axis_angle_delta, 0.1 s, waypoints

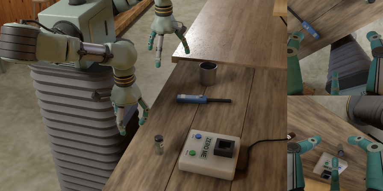R 341 -330 176, 0 -1 -100, 0 100 -1, 67, tips 0 -43 147, 35 20 146, -35 20 146. L 380 -47 290, 0 0 -100, 0 -100 0, 142, tips 0 82 147, 71 -41 147, -71 -41 147. Camera 732 -1146 850, -32 78 -54, 94 34 -6

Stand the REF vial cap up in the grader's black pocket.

right position: 3.7 4.5 0.0; rotation: 0.79 -0.62 0.00 0.5; gripper: 7.4; thumb: 0.0 -0.2 0.1; index: 0.5 0.2 0.0; middle: -0.5 0.2 0.0
left position: 0.2 0.1 0.0; rotation: -0.97 0.19 0.16 0.1
